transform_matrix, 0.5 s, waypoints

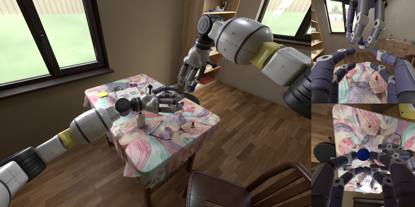R 957 -64 259, 11 18 -98, -85 53 0, 38, tips 29 -31 234, 29 33 235, -29 9 228, -29 -11 227. L 904 -13 201, 47 -88 0, -88 -47 0, 56, tips 29 41 235, 29 -41 235, -29 -41 235, -29 41 235. Camera 159 13 661, 81 12 -57, 15 -99 0
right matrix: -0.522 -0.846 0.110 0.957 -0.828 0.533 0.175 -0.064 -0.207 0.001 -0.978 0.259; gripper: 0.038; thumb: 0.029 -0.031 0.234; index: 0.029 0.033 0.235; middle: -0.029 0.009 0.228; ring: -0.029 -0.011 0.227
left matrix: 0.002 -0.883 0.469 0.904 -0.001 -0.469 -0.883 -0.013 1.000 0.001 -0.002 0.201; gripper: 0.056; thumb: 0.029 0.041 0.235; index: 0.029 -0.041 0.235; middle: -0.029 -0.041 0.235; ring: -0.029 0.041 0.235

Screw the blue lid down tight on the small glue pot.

right matrix: -0.523 -0.845 0.110 0.957 -0.827 0.534 0.175 -0.064 -0.207 0.001 -0.978 0.259; gripper: 0.023; thumb: 0.030 0.001 0.221; index: 0.028 -0.014 0.215; middle: -0.029 -0.012 0.217; ring: -0.029 0.010 0.217
left matrix: 0.002 -0.883 0.469 0.937 -0.002 -0.469 -0.883 -0.080 1.000 0.001 -0.002 0.201
